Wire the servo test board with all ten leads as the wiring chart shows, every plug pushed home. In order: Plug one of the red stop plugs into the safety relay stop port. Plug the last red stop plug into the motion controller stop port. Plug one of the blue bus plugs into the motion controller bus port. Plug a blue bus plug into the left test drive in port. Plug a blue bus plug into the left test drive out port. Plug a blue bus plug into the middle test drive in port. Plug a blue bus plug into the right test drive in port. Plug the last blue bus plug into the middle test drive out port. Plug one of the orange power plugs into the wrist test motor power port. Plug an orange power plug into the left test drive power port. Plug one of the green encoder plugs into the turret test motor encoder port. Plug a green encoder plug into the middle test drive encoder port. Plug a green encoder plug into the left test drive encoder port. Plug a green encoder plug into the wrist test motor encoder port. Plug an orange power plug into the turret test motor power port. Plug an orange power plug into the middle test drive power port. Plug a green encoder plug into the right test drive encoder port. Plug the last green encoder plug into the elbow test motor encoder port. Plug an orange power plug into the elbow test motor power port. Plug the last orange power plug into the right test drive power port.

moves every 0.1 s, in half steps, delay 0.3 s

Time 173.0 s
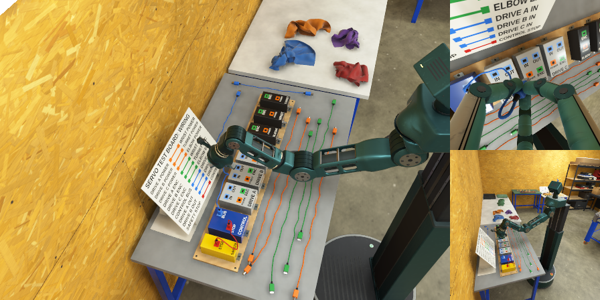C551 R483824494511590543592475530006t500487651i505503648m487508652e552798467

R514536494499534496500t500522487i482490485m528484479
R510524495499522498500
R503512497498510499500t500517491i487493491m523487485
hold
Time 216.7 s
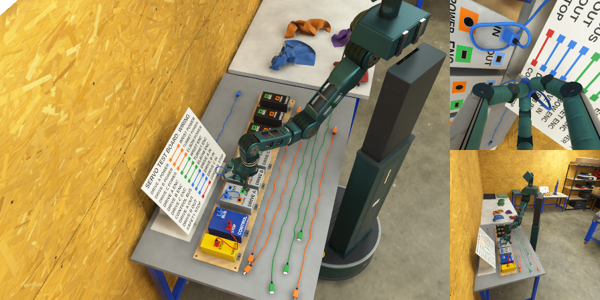C551 R485852496441578521429437532007t500497645i514508650m486508650e562809524

R507514498i467491477m532491478
R504508499i467491477m532491478
Ri467491477m532491478
Ri467491477m532491478
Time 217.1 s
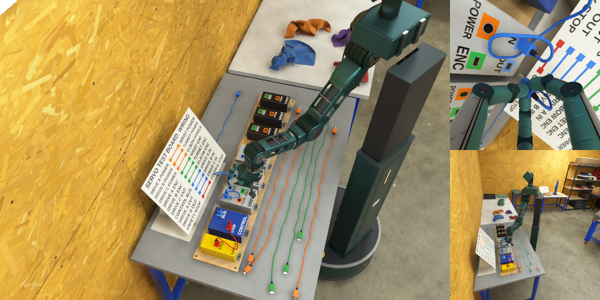C551 R488858494438575521428434523007t500497645i514508650m486508650e565811523

Ri467491477m532491478
Rt500500501i467491477m532491478
R499502502i467491477m532491478
R499504502i467491478m532491479
R500510500t500500499i467491478m532491479
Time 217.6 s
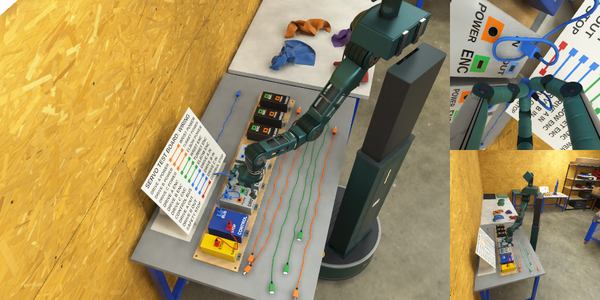C551 R489859494438575521428434523007t500497645i514508650m486508650e566812524

R500516500500498500500i467491477m532491478
R500518500i467491478m532491479
R499518502i467491477m532491478
R499514502i467491478m532491479
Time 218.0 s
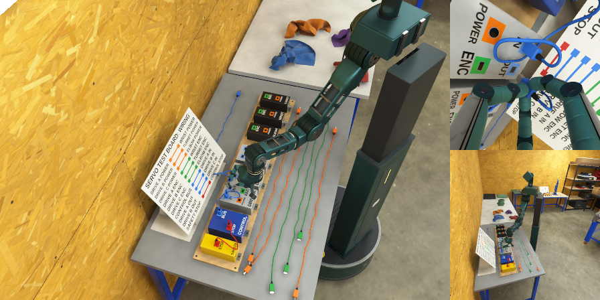C551 R488861494438576521428434523007t500497645i514508650m486508650e566812524

R500512500t500500501i467491478m532491479
R500510500i467491478m532491479
R500506500i467491477m532491478
R500504500i467491478m532491479
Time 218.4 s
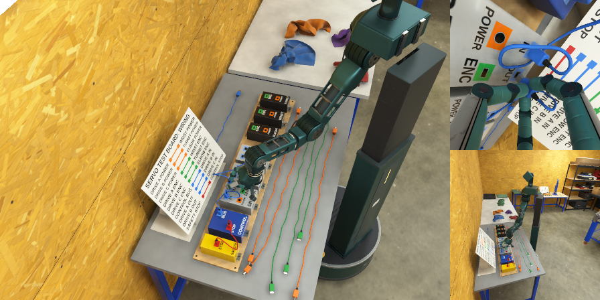C551 R488864495438575521428434523007t500497645i514508650m486508650e566812524

Ri467492478m532491479
Ri467492478m532491479
Rt500501500i467492478m532491479
Rt500502499i463489473m536488473
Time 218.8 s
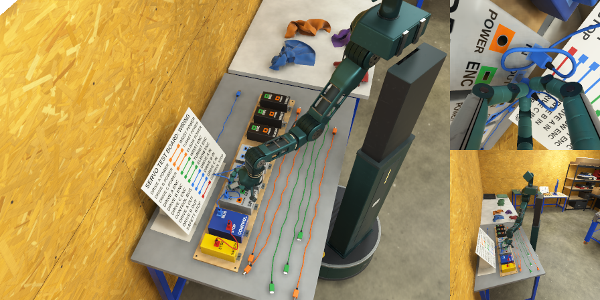C551 R488865494438575521428434523007t500497645i514508650m486508650e566812524

R499504502t500509494i457484462m542483462
R499506502t500510493i457483460m543483460
R499512502498500501500i457483460m543483460
R497518503i457484461m542484463
R497522503i458484462m541484464
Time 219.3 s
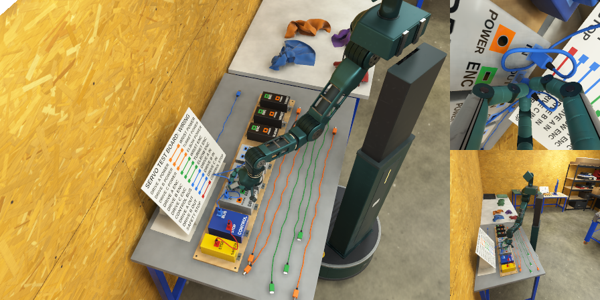C551 R488865494438575520428434523007t500497645i514508650m486508650e566812524

R497522503i457484461m542483462
R497526503t500508495i457483459m543483460
R495528503i457484460m543483461
Ri458485463m542484462
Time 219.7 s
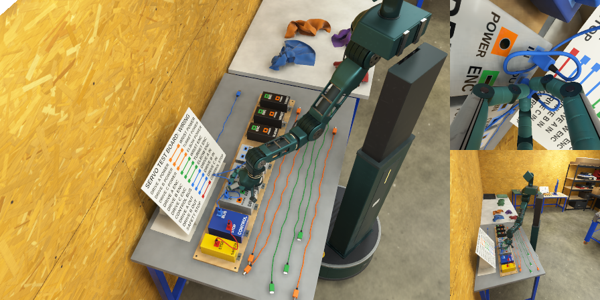C551 R488867494437575520429434524006t500498644i514508650m486508650e566813525

Rt500515488i463479466m537479466
hold
hold
R497508503t500513491i465480471m534480471
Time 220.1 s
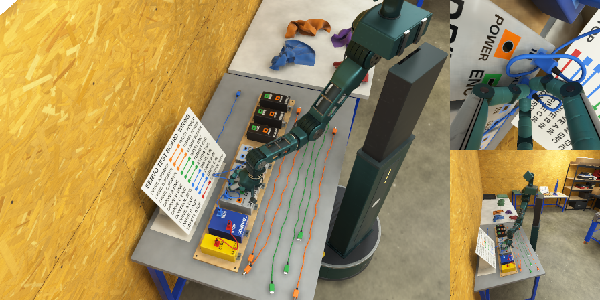C551 R489868494436574520429433524006t500498644i514508650m486508650e566813524

R499500502t500506497i482490490m518490490
R499500502t500499501i499500500m501500500
R499500502t500498501i501500500m499500500
Rt500497500i501500499m499500499
Rt500496500i501500499m499501499
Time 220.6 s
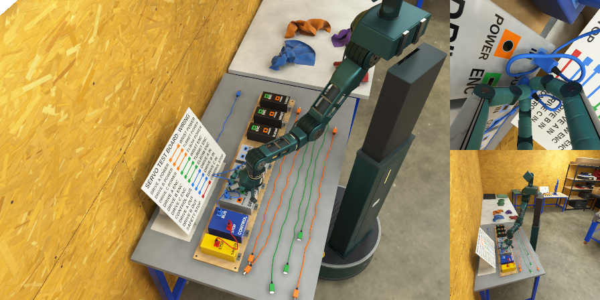C551 R489868494437575520429434524006t500500643i514508651m486508651e567813525

R500496500t500496500i502501499m498501499
R505488497t500497501m498501500
R512476495
R518468495t500494503i501501501m499501501
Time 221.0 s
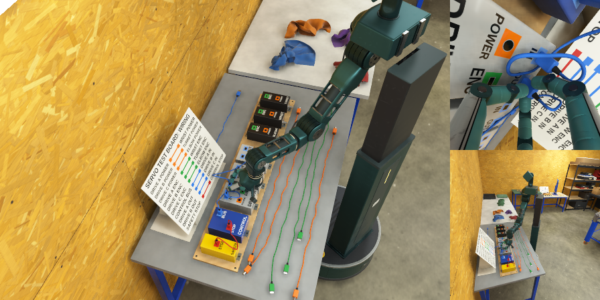C551 R489868494437575520428434523012t500496643i517510651m484510650e567813525

R521466494t500489506i502501502m498501502
R519468493t500487507i502501502m498501502
R512474495t500489505i502501501m498501501
R507484498t500493502
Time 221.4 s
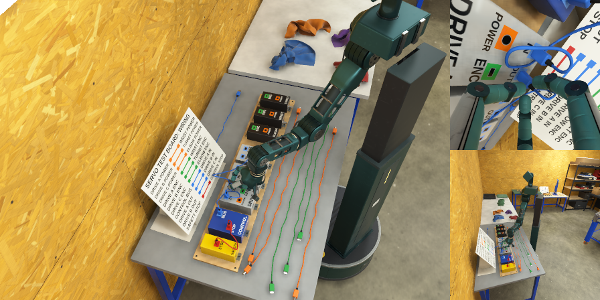C551 R491862494437575520428434524018t500491646i518511651m482511651e568814525

R504492499t500496501
hold
hold
Rt500499500
